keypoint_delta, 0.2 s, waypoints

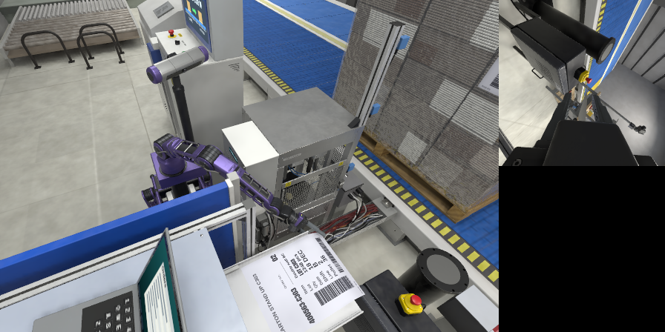R 308 1046 553, 82 43 -38, 54 -80 26, 36. Camera 2004, 0 73 69, 100 0 0

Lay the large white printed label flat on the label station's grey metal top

R500500501518473508482525491
